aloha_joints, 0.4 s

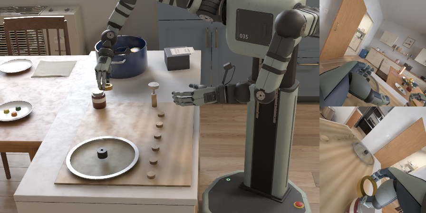R joints 133 53 -50 88 -61 -11 -65, 391 -530 919, 18 6 -98, 92 33 19, 50, tips 12 10 104, 20 73 105, 5 72 105, -8 35 47. L joints 113 1 10 103 -68 27 9, 489 -86 1053, -17 -98 -14, -98 17 -1, 71, tips 13 2 104, 18 -81 105, 3 -81 105, -11 -82 102. Torso joints 772. Base. Camera 1677 671 1792, -71 -51 -49, -56 82 -5
[1.965, 0.022, 0.172, 1.797, -1.191, 0.464, 0.155, 0.88, 0.013, 0.002, 0.104, 0.018, -0.081, 0.105, 0.003, -0.081, 0.105, -0.011, -0.082, 0.102, 2.324, 0.927, -0.869, 1.540, -1.071, -0.185, -1.129, 0.62, 0.012, 0.010, 0.104, 0.020, 0.073, 0.105, 0.005, 0.072, 0.105, -0.008, 0.035, 0.047, 0.772, 0.000, 0.000, 0.000]

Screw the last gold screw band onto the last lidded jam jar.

[1.963, 0.024, 0.170, 1.795, -1.195, 0.461, 0.154, 0.88, 0.013, 0.003, 0.104, 0.018, -0.081, 0.105, 0.003, -0.081, 0.105, -0.011, -0.082, 0.102, 2.238, 1.281, -0.428, 0.999, -1.001, -0.830, -1.177, 0.43, 0.016, 0.049, 0.091, 0.018, 0.051, 0.102, 0.005, 0.050, 0.099, -0.008, 0.035, 0.047, 0.773, 0.000, 0.000, 0.000]
